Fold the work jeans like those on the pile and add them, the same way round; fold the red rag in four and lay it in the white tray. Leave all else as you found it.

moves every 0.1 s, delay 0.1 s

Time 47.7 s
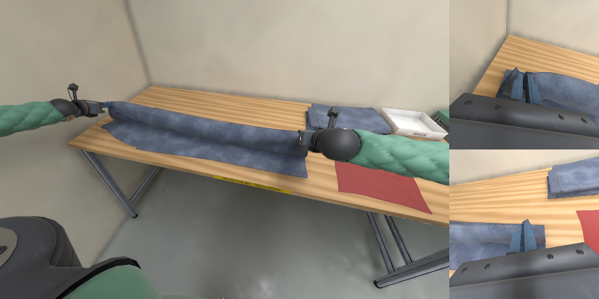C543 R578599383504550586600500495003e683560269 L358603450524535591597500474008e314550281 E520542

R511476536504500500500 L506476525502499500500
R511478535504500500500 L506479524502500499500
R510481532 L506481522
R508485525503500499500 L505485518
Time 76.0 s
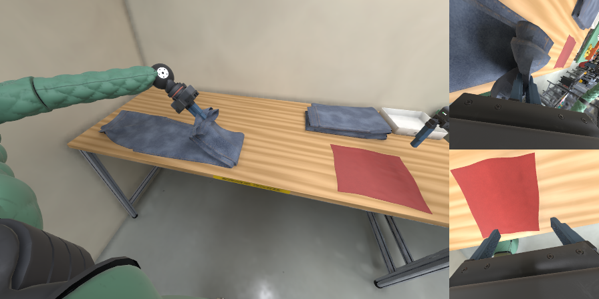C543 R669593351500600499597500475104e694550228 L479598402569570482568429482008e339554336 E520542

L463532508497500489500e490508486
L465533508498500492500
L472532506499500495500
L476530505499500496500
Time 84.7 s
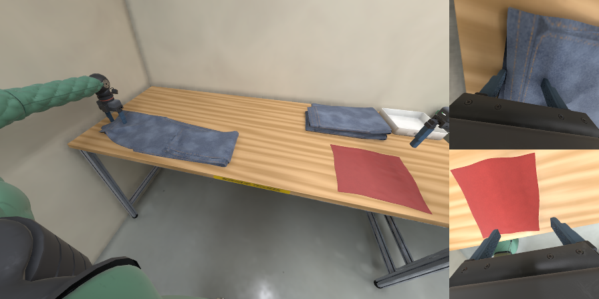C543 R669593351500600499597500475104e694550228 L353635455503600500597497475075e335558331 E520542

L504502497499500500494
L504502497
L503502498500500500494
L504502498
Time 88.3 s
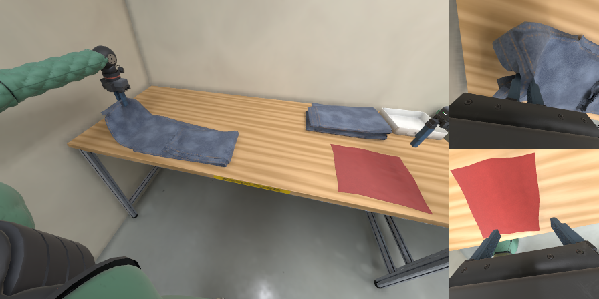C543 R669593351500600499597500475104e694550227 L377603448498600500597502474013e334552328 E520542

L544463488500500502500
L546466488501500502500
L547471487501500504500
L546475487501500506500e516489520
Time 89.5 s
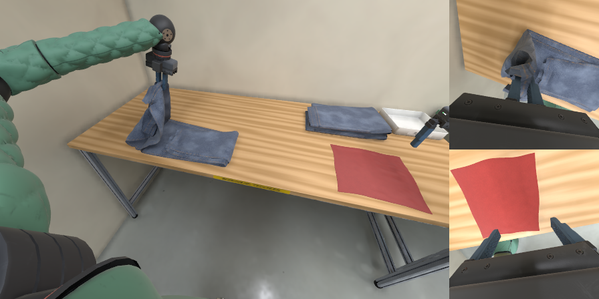C543 R669593351500600499597500475104e694550227 L436577432472596507592529476013e351540348 E520542

L551509485504501514500e544478533
L550512486504501514500e550465531
L549514486504500513500e556457529
L549516486503500513500e563455528
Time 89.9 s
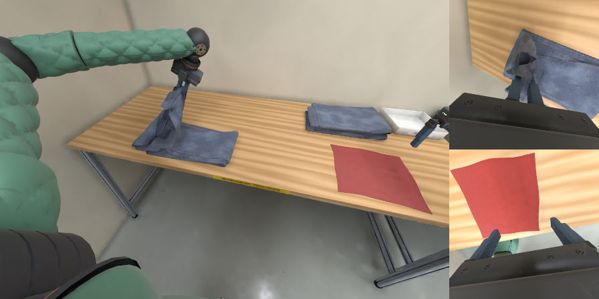C543 R669593351500600499597500475104e694550227 L457582427453587512584548477013e367531360 E520542

L546518486503500513500e564467527
L543519487503500512500e566473525
L540522488503500510500e563484523
L536522489502500508500e557495521
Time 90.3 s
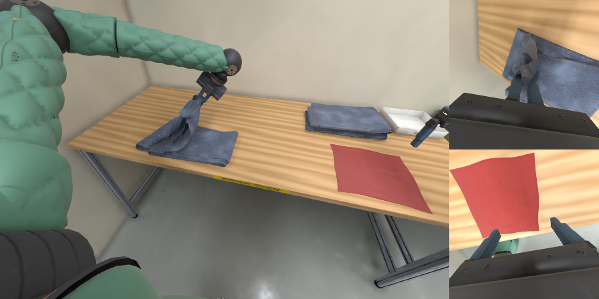C543 R669593351500600499597500475104e693550227 L475590422438577516574564480013e391515370 E520542

L530524490502500506500
L526522492501501505500
L521520494501501505500
L517516495501500504500
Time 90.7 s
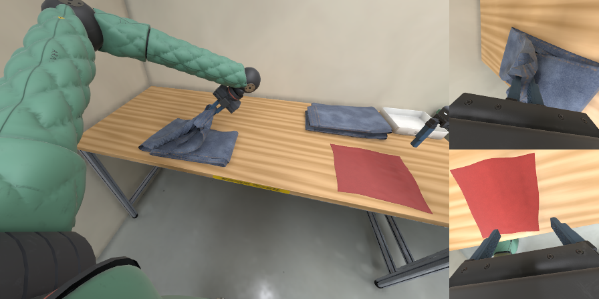C543 R668593351500600499597500475104e693550227 L487600418431570518568571481013e409514376 E520542

L513513495501500503500
L509508496
L504504498
L500500499500500500500
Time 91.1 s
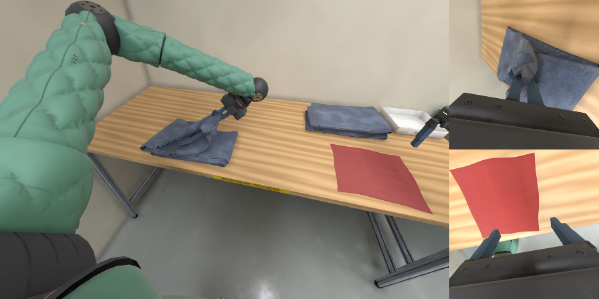C543 R668593351500600499597500475104e693550227 L492605417428567519565574482013e418517380 E520542

hold
hold
hold
hold
hold
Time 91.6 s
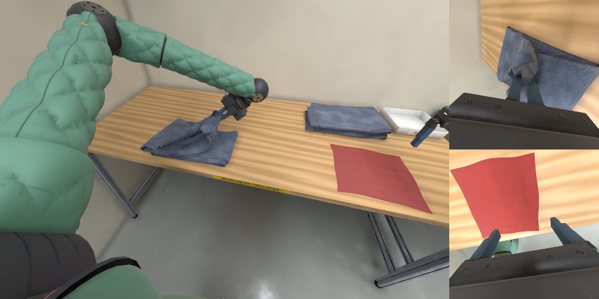C543 R668593351500600499597500475104e693550227 L493605417428567519565574482013e418518380 E520542

L498499500
hold
hold
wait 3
L504502498501500501500
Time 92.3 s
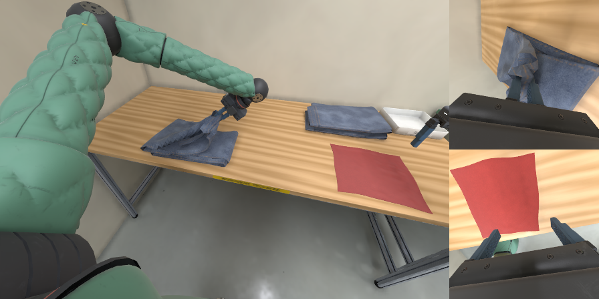C543 R668593351500600499597500475104e693550227 L492606417428567519565574482013e418518380 E520542

L510507497e523506506
L516513495501500502500e530509508
L519516495501500502500e531511508
L519518494501500502500
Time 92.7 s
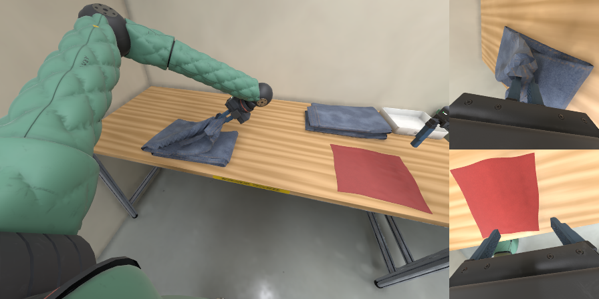C543 R668593351500600499597500475104e693550227 L497610416427565519563576483013e424519381 E520542

L517518495501500502500
L513516496
L510513496500500501504
L505507497500500500500
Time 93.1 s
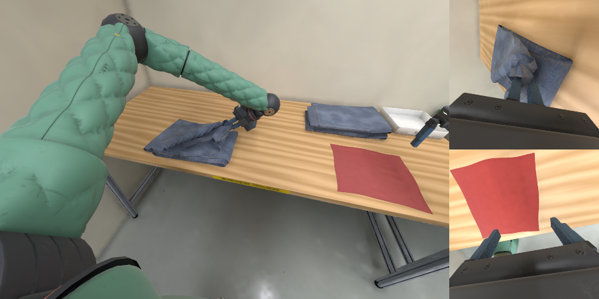C543 R668593351500600499597500475104e693550227 L504617414425563520561578484013e433523383 E520542

hold
hold
hold
hold
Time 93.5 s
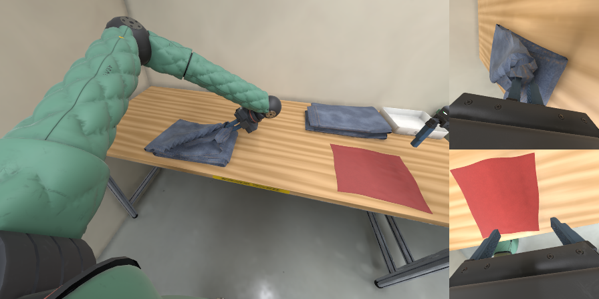C543 R668593351500600499597500475104e693550227 L505619414425563520561578484013e435525384 E520542

hold
L500498500500500499514
L501498499500500499527
L501498499500500498500
L502499498499500497516
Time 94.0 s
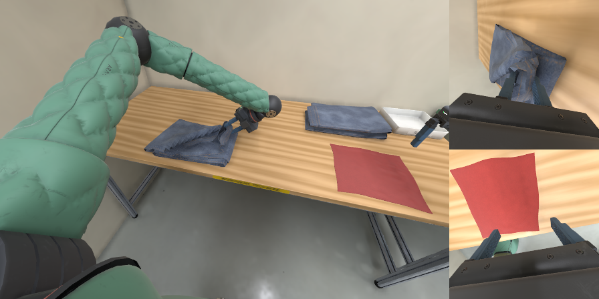C543 R668593351500600499597500475104e693550227 L506618414425563520561577484040e435525384 E520542

L501498499499500497500
L501498499499500497500
L501498499500500497500
L502498498499500497500
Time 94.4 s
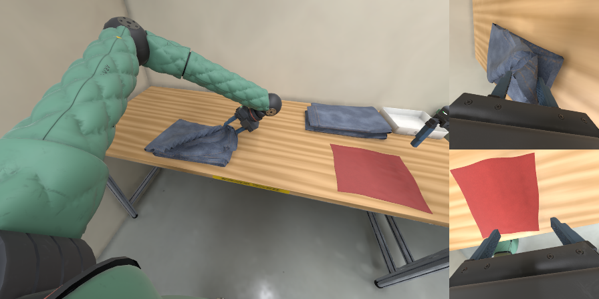C543 R668593351500600499597500475104e693550227 L507618413428567519565574483050e433525384 E520542

L507499497499500497500
L514500496499500495500
L525500493498500492500e516508503
L532499492497500489500e516508503
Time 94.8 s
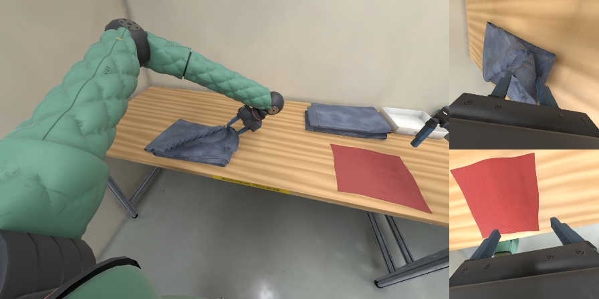C543 R668593351500600499597500475104e693550227 L511618412432571518569570482050e434526384 E520542

L534499491497500487500e513510503
L531500490497500486500e509512503
L527498490497500486500e504510502
L524495490496500486500e500510502
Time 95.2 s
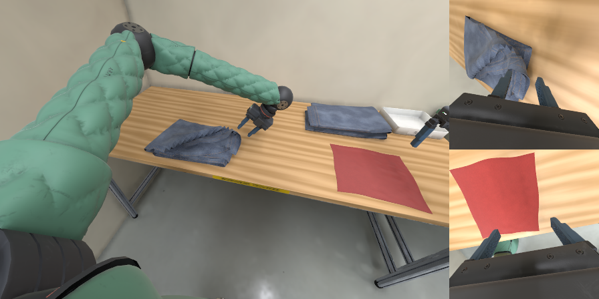C543 R668593351500600499597500475104e693550227 L525619409446583515580556480050e436528385 E520542

L521492491496500486500e496507501
L518489491497500486500
L516486491497500487500
L512484492497500488500
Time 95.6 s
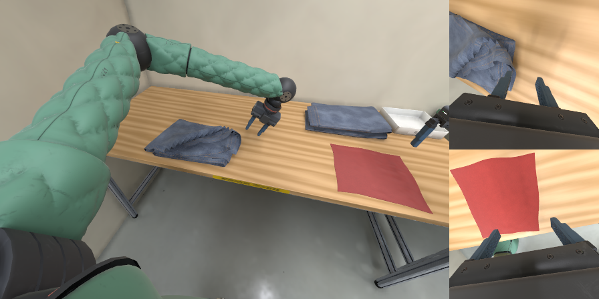C543 R668593351500600499597500475104e693550227 L534615405462592510589539477050e433529385 E520542

L508486494497500490500
L504490495498500493500
L501494497499500496500
hold
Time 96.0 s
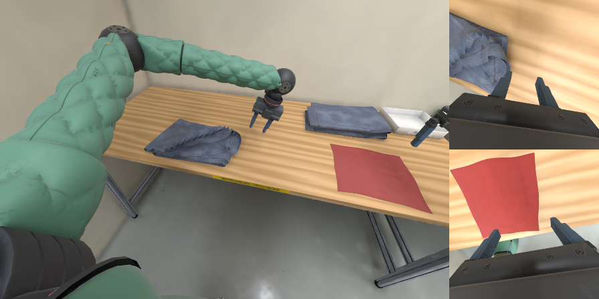C543 R668593351500600499597500475104e693550227 L537611403474596507593527476050e428530385 E520542

hold
hold
L494497497501502501500
L488494494501504502500
L480491491502506503500
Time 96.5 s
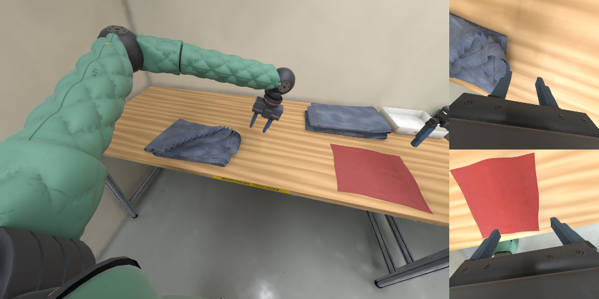C543 R668593351500600499597500475104e693550227 L537610402474596507593527475050e427530384 E520542

L473490488503507504497
L466489486504510505500e483490495
L462489485505512507500e480486493
L459489485505513507500
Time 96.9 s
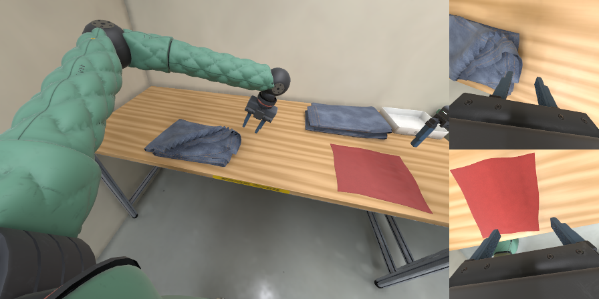C543 R668593351500600499597500475104e693550227 L527607398470594514588533467047e419526382 E520542

L456492484505513508500
L456493487505513508500
L455495488505514508500
L457496490505514508500e472493489
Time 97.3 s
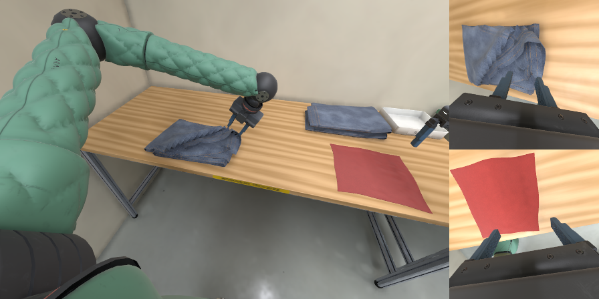C543 R668593351500600499597500475104e693550227 L510604393465589528577545454047e407521378 E520542

L456498491505514508500
L454500493506514507500
L452505494506514506500
L452509494505514506500e460509483
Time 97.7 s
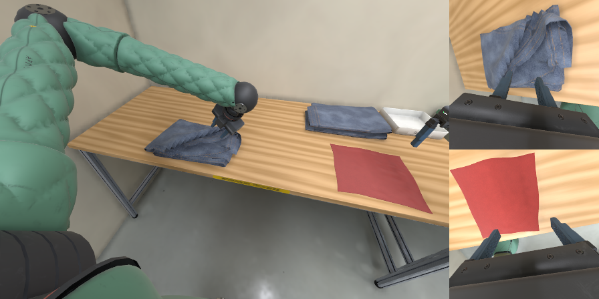C543 R668593351500600499597500475104e693550227 L492603389463583542561556444047e392519372 E520542

L453513495505514507500e461509482
L456515497505514507500e463512481
L460518498505514506500e463516480
L468519501505512505500e468521484
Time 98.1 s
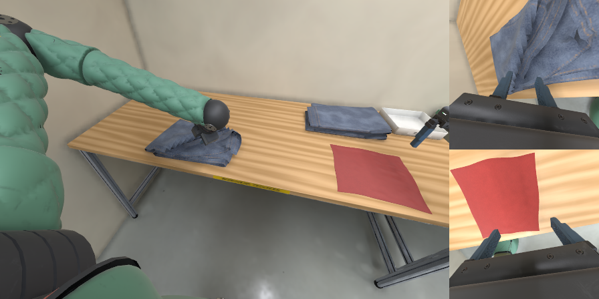C543 R669593351500600499597500475104e694550228 L473609388466576555543565437047e374523363 E520542

L474521504504510504500e472531487
L483523509e485529495
L489524513501502501500e491528499
L494519513e498524502
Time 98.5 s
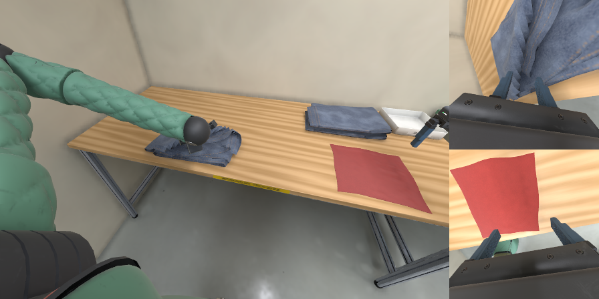C543 R669593351500600499597500475104e694550228 L463618390470571563531570436047e362533357 E520542

L497514509e498519502
L499505505e502508503
hold
hold
